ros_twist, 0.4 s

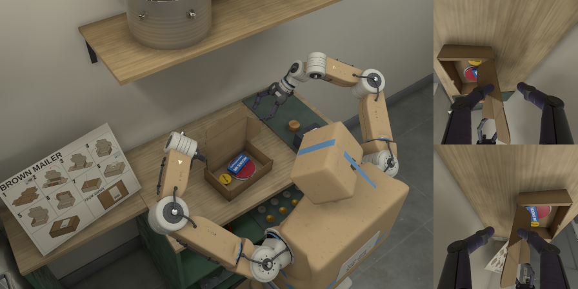R 519 -165 201, 30 51 -80, -95 22 -22, 40, tips 0 -28 146, 0 28 146. L 509 159 202, 33 -49 -81, 94 27 21, 40, tips 0 28 146, 0 -28 146. Base. Camera -240 665 1269, 51 -42 -75, -63 -78 0

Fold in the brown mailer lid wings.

right_twist: {linear: {x: -0.001, y: 0.004, z: -0.043}, angular: {x: 0.38, y: 0.15, z: 0.22}}
right_gripper: {position: 0.040}
right_thumb: {thumb_x: 0.000, thumb_y: 0.000, thumb_z: 0.000}
right_index: {index_x: 0.000, index_y: 0.000, index_z: 0.000}
left_twist: {linear: {x: -0.001, y: -0.003, z: -0.041}, angular: {x: -0.36, y: 0.13, z: -0.23}}
left_gripper: {position: 0.040}
left_thumb: {thumb_x: 0.000, thumb_y: 0.000, thumb_z: 0.000}
left_index: {index_x: 0.000, index_y: 0.000, index_z: 0.000}
cmd_vel: {linear: {x: 0.000, y: 0.000}, angular: {z: 0.000}}
